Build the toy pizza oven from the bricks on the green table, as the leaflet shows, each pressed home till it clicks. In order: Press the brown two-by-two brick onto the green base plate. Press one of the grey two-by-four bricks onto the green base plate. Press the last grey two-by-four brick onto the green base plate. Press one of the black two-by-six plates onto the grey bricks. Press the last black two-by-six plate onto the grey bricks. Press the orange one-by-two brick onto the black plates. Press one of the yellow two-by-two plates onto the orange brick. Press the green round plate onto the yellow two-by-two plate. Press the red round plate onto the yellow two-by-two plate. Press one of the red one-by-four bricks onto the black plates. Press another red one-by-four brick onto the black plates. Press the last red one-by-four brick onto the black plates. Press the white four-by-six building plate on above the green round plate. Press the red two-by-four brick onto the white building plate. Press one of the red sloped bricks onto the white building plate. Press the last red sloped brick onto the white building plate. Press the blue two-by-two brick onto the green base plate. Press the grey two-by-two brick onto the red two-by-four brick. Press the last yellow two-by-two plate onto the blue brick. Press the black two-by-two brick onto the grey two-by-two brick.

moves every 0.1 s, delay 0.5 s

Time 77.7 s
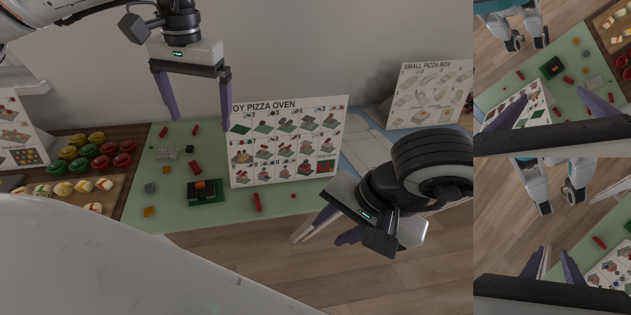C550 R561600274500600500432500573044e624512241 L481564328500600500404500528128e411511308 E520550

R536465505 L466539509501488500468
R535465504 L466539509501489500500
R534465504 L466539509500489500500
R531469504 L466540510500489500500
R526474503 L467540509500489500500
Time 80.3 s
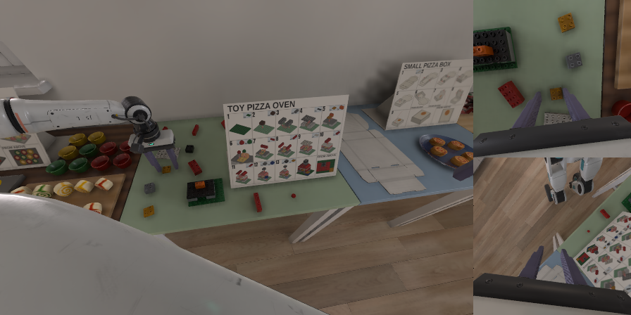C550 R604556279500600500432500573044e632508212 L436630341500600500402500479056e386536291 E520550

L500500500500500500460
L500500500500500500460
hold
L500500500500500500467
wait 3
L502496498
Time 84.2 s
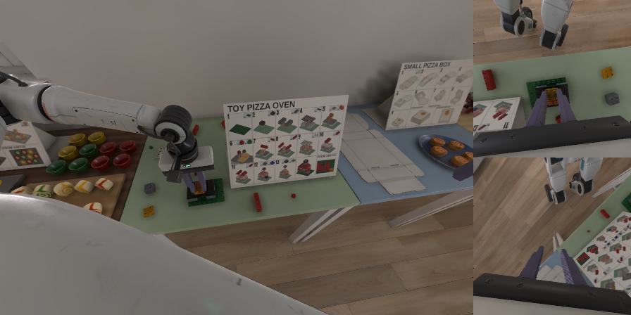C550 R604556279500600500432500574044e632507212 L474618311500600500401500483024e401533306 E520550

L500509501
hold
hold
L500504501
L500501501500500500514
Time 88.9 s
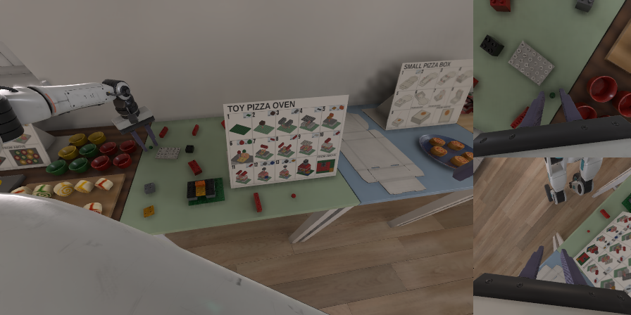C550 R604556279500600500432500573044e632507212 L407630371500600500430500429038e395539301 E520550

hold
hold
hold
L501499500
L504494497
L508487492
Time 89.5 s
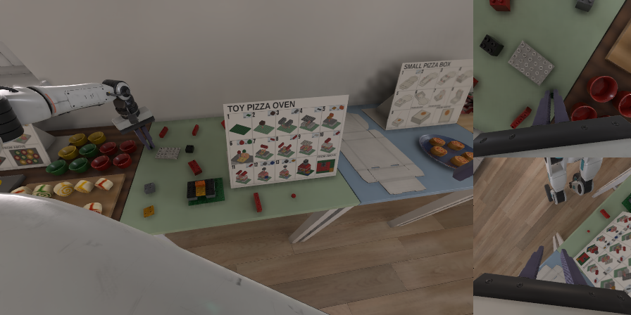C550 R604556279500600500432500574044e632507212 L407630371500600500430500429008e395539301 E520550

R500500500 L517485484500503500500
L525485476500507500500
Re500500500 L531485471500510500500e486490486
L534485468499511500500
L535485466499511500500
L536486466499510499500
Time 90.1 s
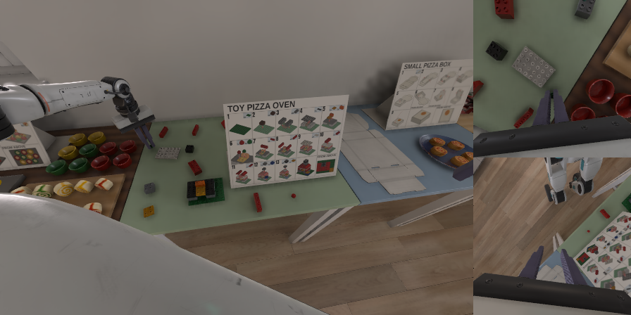C550 R604556279500600500432500574044e632507212 L409627369500600500429500429008e394538299 E520550

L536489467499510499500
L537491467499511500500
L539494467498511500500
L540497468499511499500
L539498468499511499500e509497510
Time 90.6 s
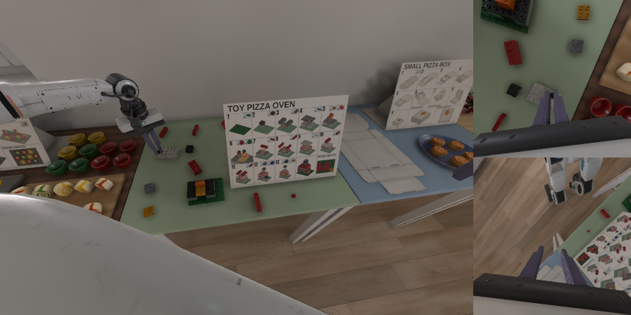C550 R604556279500600500432500574044e632507212 L428618352499600501417500444009e386534292 E520550

L539498467499511500500e512496514
L540498467499511500500e517496518
L539500468499510500500e518496519
L534501472500509499500e518497517
L529501476500508499500
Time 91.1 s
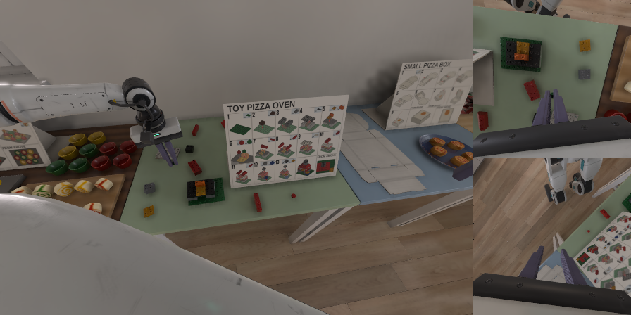C550 R604556279500600500432500574044e632507212 L449615334500600501407500463008e387533292 E520550

L523502481
L516503486499501500500
L509504492
L505503497
L502502499
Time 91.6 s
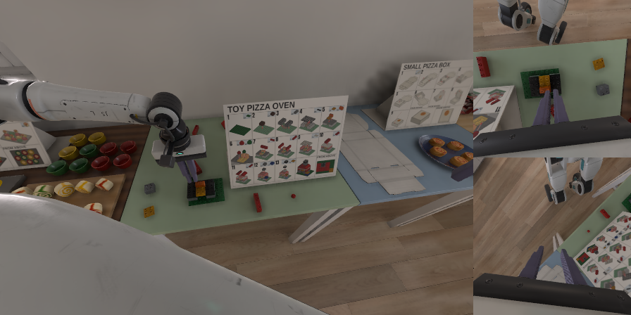C550 R604557279500600500432500574044e632508212 L468615319499600501402500480008e396532302 E520550

hold
hold
hold
hold
hold
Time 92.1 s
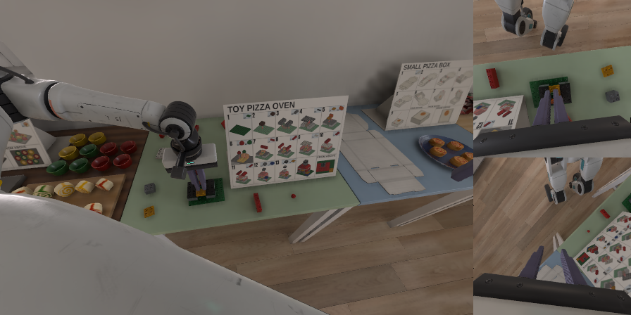C550 R604557279500600500432500574044e632508212 L476616312500600500401500483008e403532307 E520550

hold
L500500502
L500502503500501500500
L500506502
L500510501
L499509501
L499505502
L500503502
L500504500
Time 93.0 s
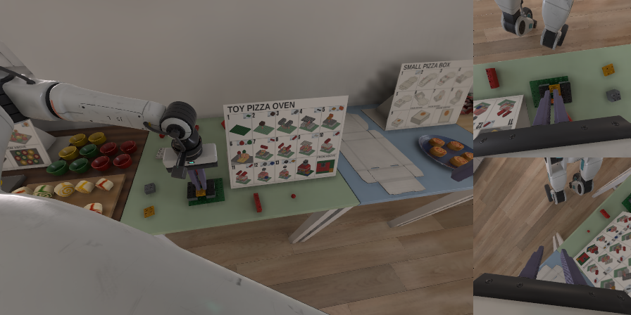C550 R604557279500600500432500574044e632508212 L476617313500600500401500484008e403532307 E520550

L500505500
L500505500
L500504500
hold
hold
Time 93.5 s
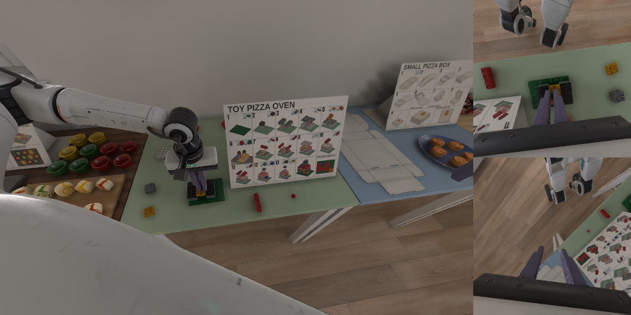C550 R604557279500600500432500574044e632508212 L475621313500600500401500484008e403534307 E520550

L500502500
L500501500500500500510
L500500500
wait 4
L500499500
L502492500
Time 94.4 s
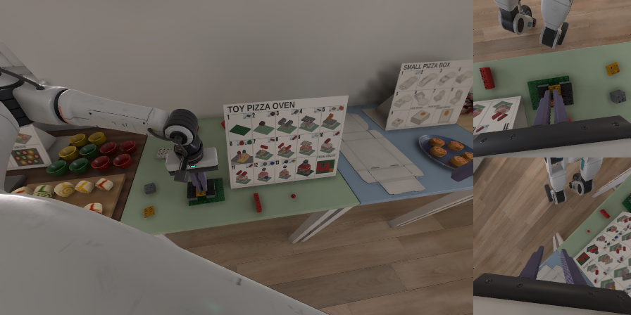C550 R604557279500600500432500574044e632508212 L475621313500600500401500484008e403534307 E520550

L505485500500499500500
L518488499500495500500
L532494499500491500521e531494518
L540498500500488500500
L544498500500485500500
L545499499500483499500
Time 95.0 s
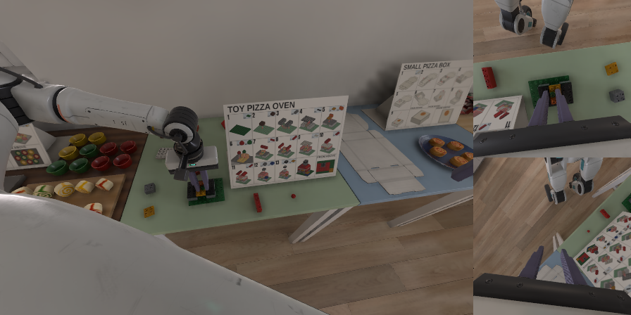C550 R604557279500600500432500574044e632508212 L476619313500600500401500484018e403534307 E520550

L546499499500483499500
L545499499500484499500e544499509
L545499499500484499500
L546500500500483499500
L546501500500483499500
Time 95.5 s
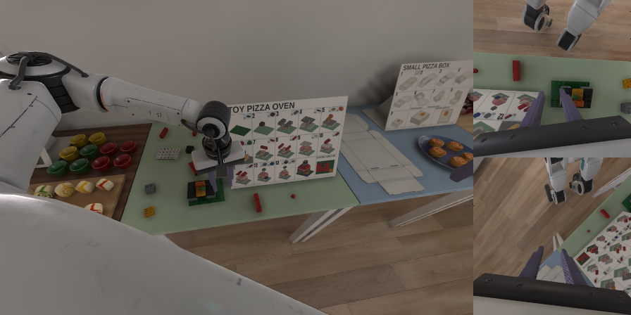C550 R604557279500600500432500574044e632508212 L496617313499600500407499463039e420533316 E520550

L545504500501484499500
L544506500501484499500
L544507500500484499500
L544508500500484500500
L539509500501486500500
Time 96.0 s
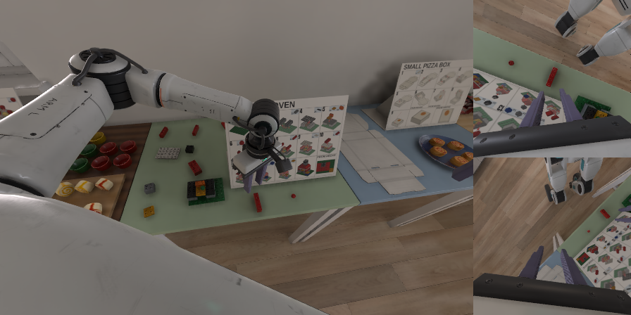C550 R604556279500600500432500574044e632508212 L521616313500600499424499435039e445533321 E520550

L533509500501489499500
L525509501501493499500
L517508501501498499500
L510507500
L504505501
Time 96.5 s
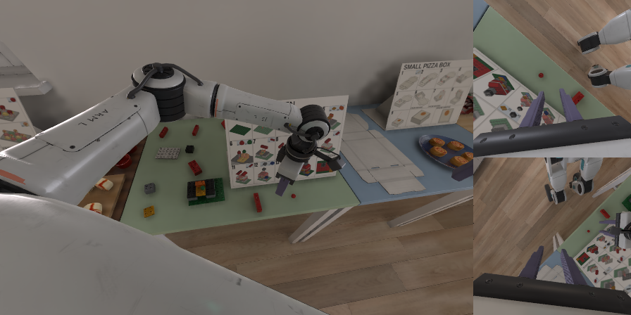C550 R604556279500600500432500574044e632508212 L543619313499600499446499416039e470537317 E520550

L501503501
hold
L500500500
hold
hold
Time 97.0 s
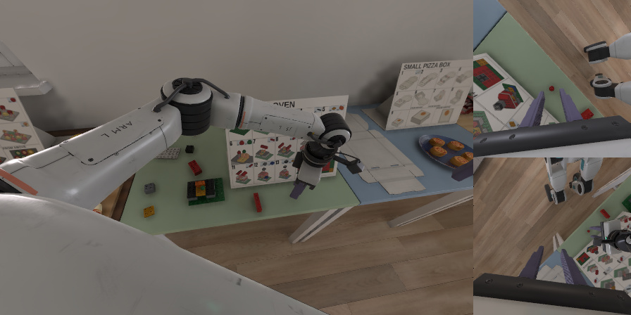C550 R604556279500600500432500573044e632508212 L556623313500600500455500411039e482541312 E520550

L500507500
L500514500
L500515499
L500512500
L500508500
L500504500
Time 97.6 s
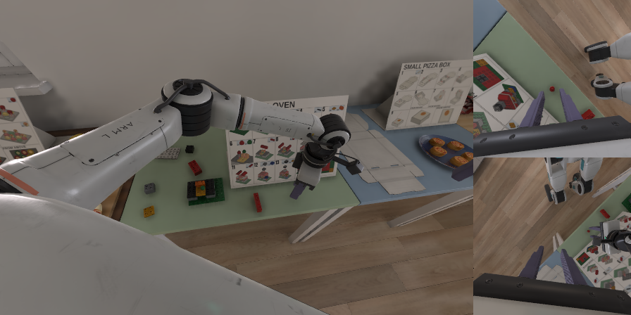C550 R604556279500600500432500574044e632508212 L556624313500600500455500411039e482541312 E520550

hold
hold
L500500500500500500461
hold
hold
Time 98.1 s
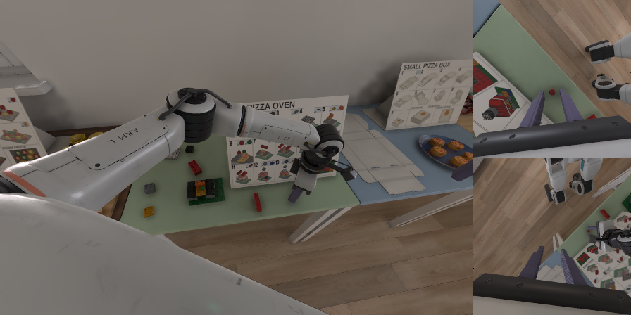C550 R604556279500600500432500574044e632508212 L556631313500600500455500411039e483545311 E520550

hold
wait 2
L499499500
L494494499
L486488499500499500500
L474487500500495500500
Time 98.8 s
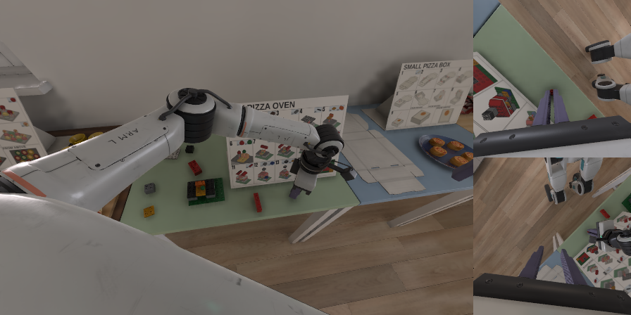C550 R604556279500600500432500574044e632508212 L556631313500600500455500411008e483545311 E520550

L463489500499491500500
L454489499499489500500
L449488499499488501500
L447489499499488501500e453485510
L447490499500488501500e451487506
L447490498500488501500e451491501
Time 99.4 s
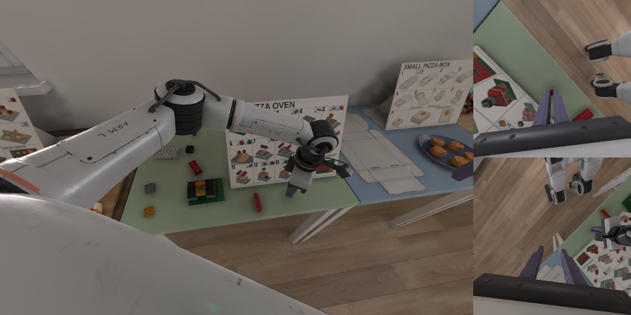C550 R604556279500600500432500574044e632508212 L552627312500600501456501410008e476542315 E520550

L447491499499487501500e449492498
L446493499499487501500e448493493
L446494498499488501500
L446494498499488501500
L448493499500488501500
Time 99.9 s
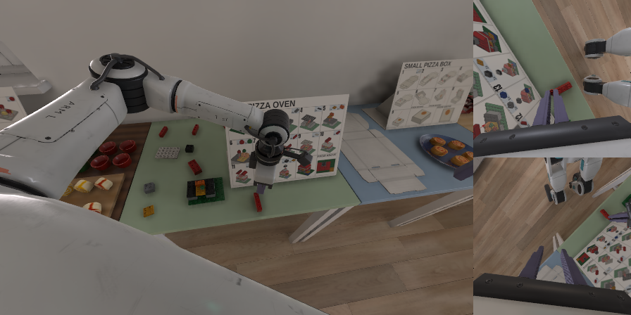C550 R604556279500600500432500574044e632507212 L522620312501600501479501402008e449534321 E520550

L453496498500489501500
L460498499499491501500
L469500500499495501500
L477502500500498501500
L486503500
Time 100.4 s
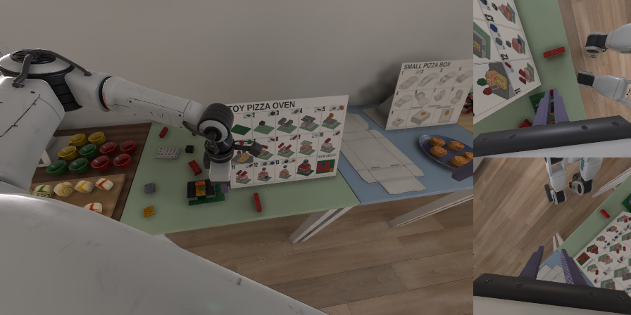C550 R604556279500600500432500574044e632508212 L493616311501600500503500400008e419532315 E520550

L494503500
hold
hold
L500500500
hold
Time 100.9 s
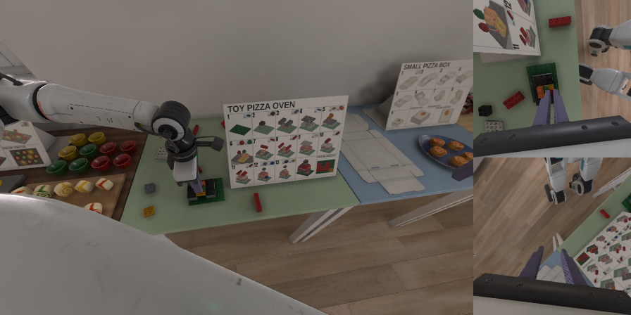C550 R604556279500600500432500574044e632508212 L473615310501600500516500401008e399532304 E520550

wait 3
L500504500
L500509500
L500510500
L500508500
L500505500
L500504500
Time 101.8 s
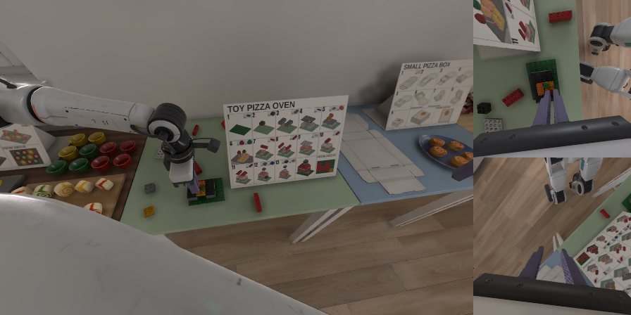C550 R604556279500600500432500574044e632508212 L471616310500600500516500401008e398533303 E520550

Re500501500 L500504500e502498501
L500505500
L500504500
hold
hold
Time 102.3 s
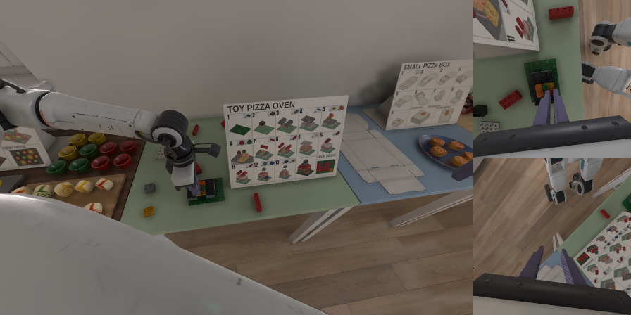C550 R604556279500600500432500574044e632508212 L471620310500600500516500401008e398534304 E520550

L500504500
L500505500
L500506500
hold
hold
L500503500
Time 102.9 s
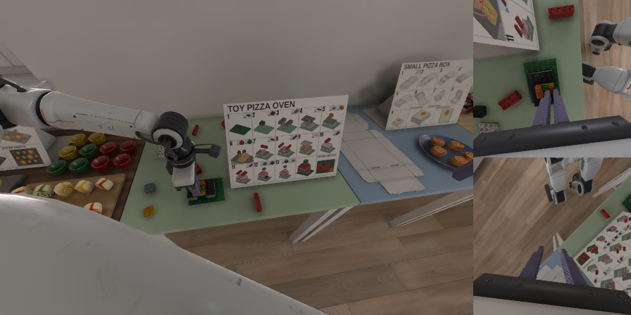C550 R604556279500600500432500574044e632508212 L471621310500600500516500401008e399534304 E520550

L500501500500500500510
L500500500
hold
hold
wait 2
L500499500
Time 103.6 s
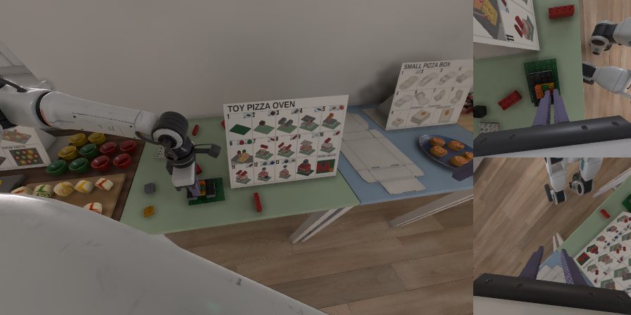C550 R604556279500600500432500574044e632508212 L471621310500600500516500401008e399534304 E520550

L501492500
L505485499
L519487496
L533492493500500500540
L542495492500500500540
L546497491500501500540e548496524
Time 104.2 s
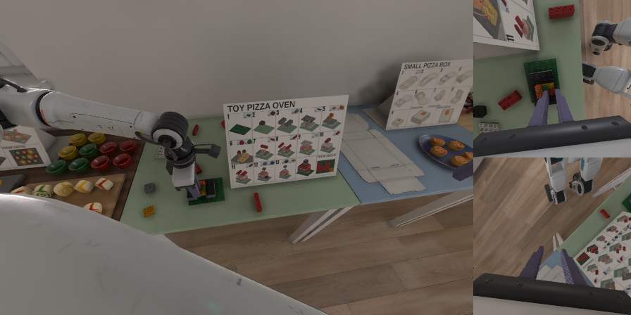C550 R604556279500600500432500574044e632507212 L471621310500600500516500401018e399534304 E520550

L548499492500501500540e553497521
L548502494500500500540e550500517
L547507496499500499540e549504511
Re500501500 L546511499500501499531
L541512500
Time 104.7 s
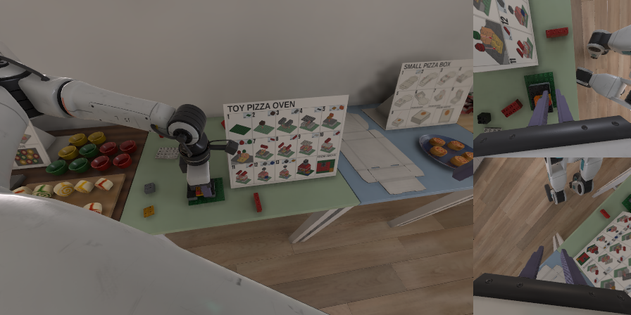C550 R604556279500600500432500574044e632507212 L481615308500600500516500401018e411532312 E520550

L536510501
L526512501
L518510501
L509508500
L503505500
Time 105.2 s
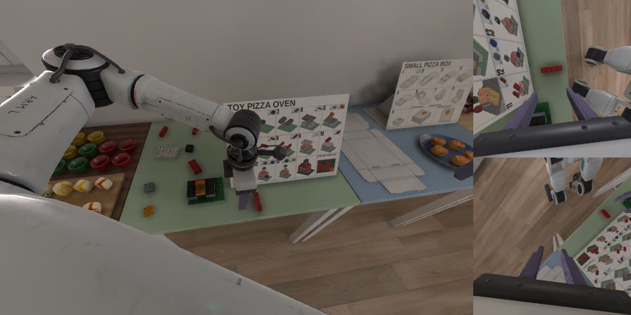C550 R604556279500600500432500574044e632507212 L508616305499600500515500401075e440531320 E520550

hold
L500501500
hold
L500500500
hold
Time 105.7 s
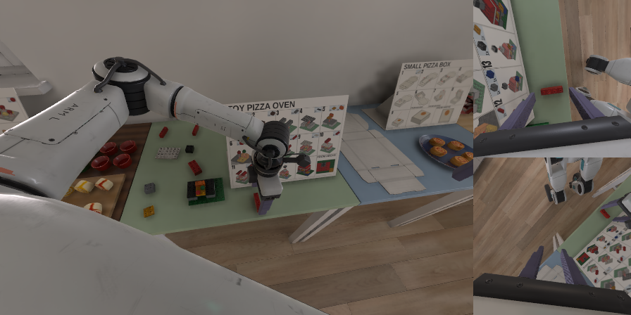C550 R604556279500600500432500574044e632508212 L523623305499600500515500401087e453536320 E520550

hold
L499504501
L499509501
L499514500
L500516499
L500512500
L500505500
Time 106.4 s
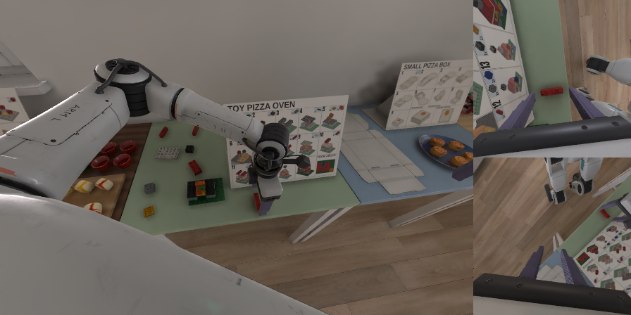C550 R604556279500600500432500574044e632508212 L524624305500600500515500401087e453536320 E520550

hold
hold
L500500500
hold
L500500500500500500463
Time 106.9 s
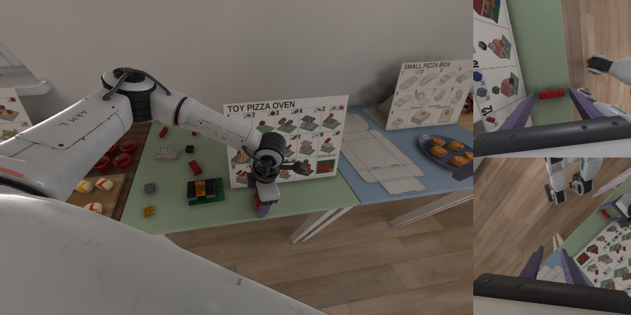C550 R604556279500600500432500574044e632508212 L523630305500600500515500401087e453540320 E520550

hold
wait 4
L499499500
L495493501500501500500
L491486501500502500500
L487486501500507500500
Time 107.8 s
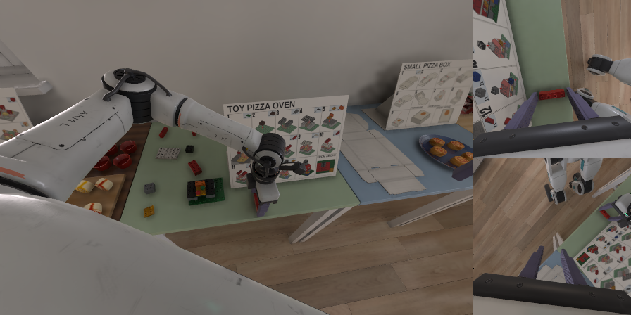C550 R604556279500600500432500574044e632508212 L523631305500600500515500401064e453540320 E520550

L485489501500513500500
L483490501499516500500
L481489502499518501500
L481490502500519501500
L481490501500519500500
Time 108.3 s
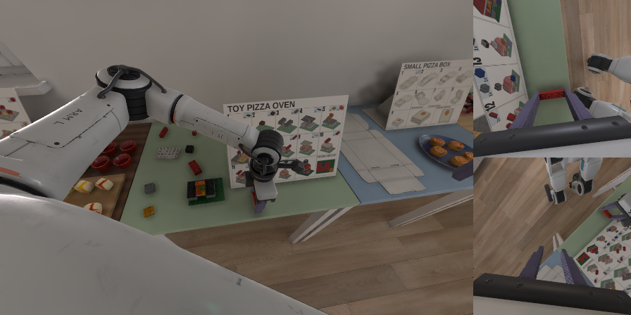C550 R604556279500600500432500574044e632508212 L521627305500600500513500401062e451538320 E520550

L480490501500519500500
L480490501500518501500
L481490502500518501500
L481490503500519500500
L481492504500519500500
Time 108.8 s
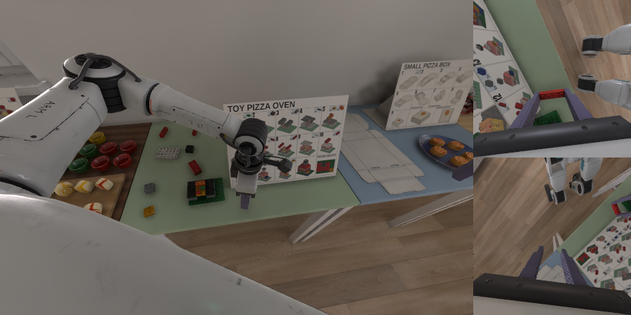C550 R604556279500600500432500574044e632508212 L512621306500600500482500402062e440534320 E520550

L480493505500519501500
L480495507499519501500
L480496509499518500500
L481497510500518500500
L481498511501519501500
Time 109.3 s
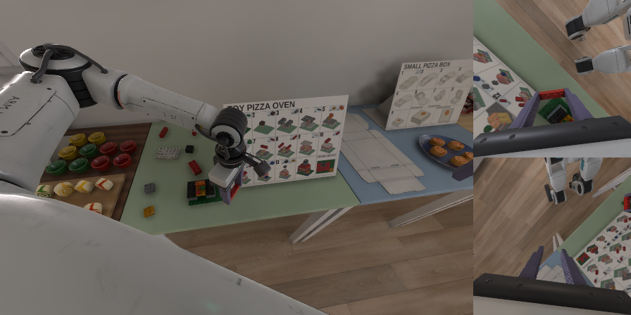C550 R604556279500600500432500574044e632508212 L502616307500600500451500413062e428530318 E520550

L481499512501519501500
L481500512500519500500
L482501512500519500500
L483501512500518501500e485498492
L484502511500516501500e488497493
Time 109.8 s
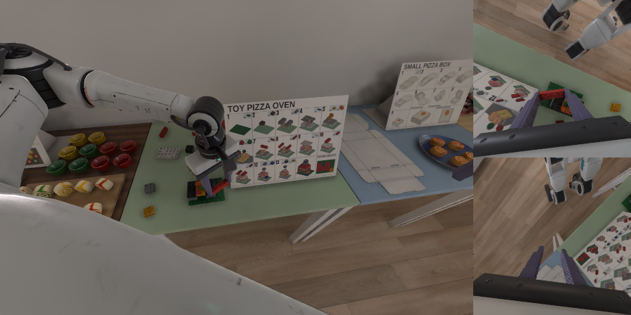C550 R604556279500600500432500574044e632508212 L490613311501600500421500438062e416529314 E520550

L485502510500513501500
L485504510500508500500
L486506510
L491506507
L496505503
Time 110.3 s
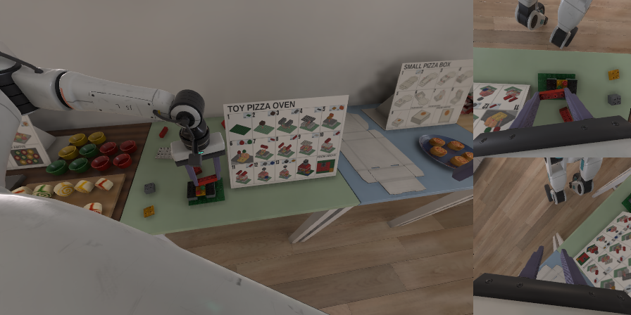C550 R604556279500600500432500574044e632508212 L480613318500600500404500471062e407529309 E520550

hold
L499500500
hold
L500500500
hold
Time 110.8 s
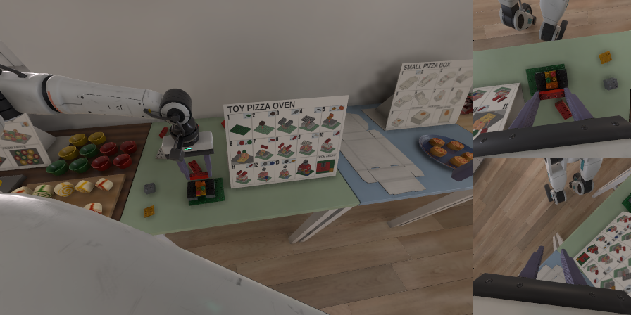C550 R604556279500600500432500574044e632508212 L472615323500600500401500484062e401530306 E520550

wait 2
L501506500
L501512500
L500513499501501500500
L500510498
L500507498
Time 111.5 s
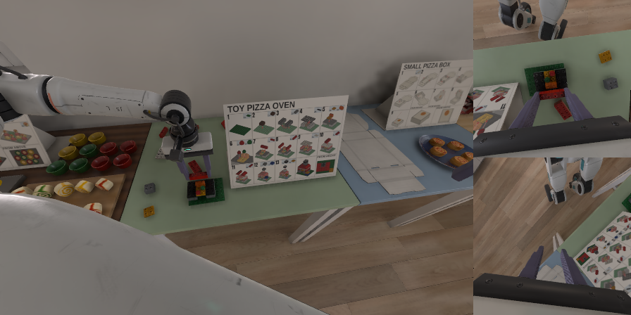C550 R604556279500600500432500574044e632508212 L472616323500600500401500483062e401531306 E520550

L500505500
L500506500
L500508500
L500508500
L500506500
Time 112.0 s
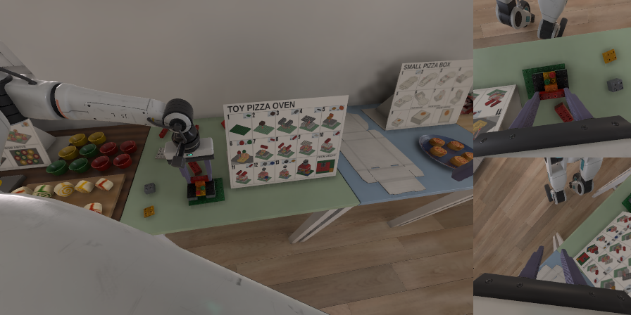C550 R604556279500600500432500574044e632508212 L472621323500600501401500484062e402533306 E520550

hold
hold
L500503500
L500501500499500500514
L500500500
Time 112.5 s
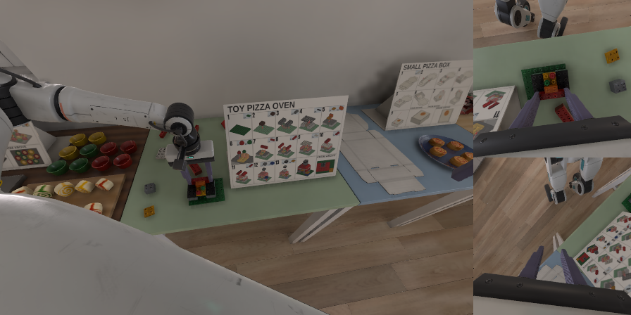C550 R604556279500600500432500573044e632508212 L472623323500600501401500484062e402533307 E520550

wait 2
L500499500
L500492500
L498484501
L490482504
L480483507
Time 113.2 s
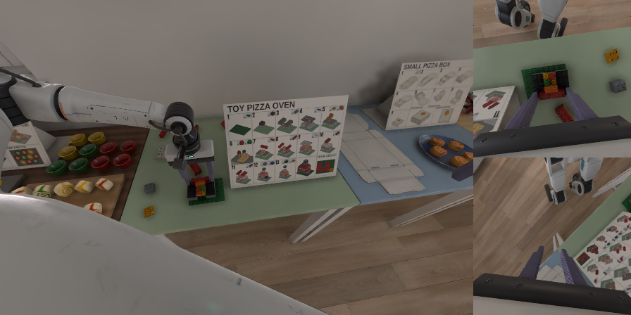C550 R604556279500600500432500574044e632508212 L472623322500600500401500484076e402533306 E520550

L470486510
L465491513
L467499512
L472505510
L478508508
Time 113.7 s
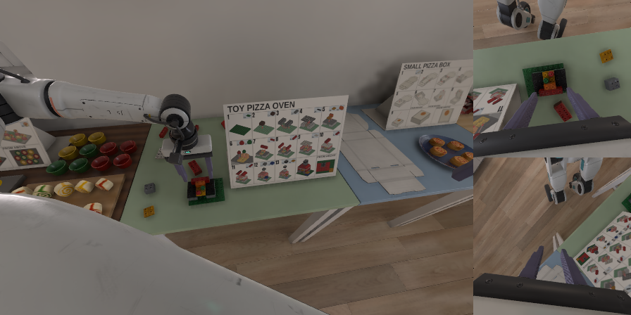C550 R604556279500600500432500574044e632508212 L470617323500600500401500484076e399532305 E520550

L484507506
L491505503
L496503502
hold
hold
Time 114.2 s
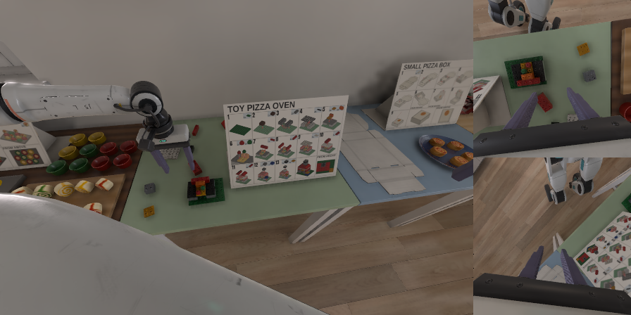C550 R604556279500600500432500573044e632508212 L454614329501600500401501484076e388532294 E520550

hold
B504500498
B517500493
L500500501 B532500486
B543499480
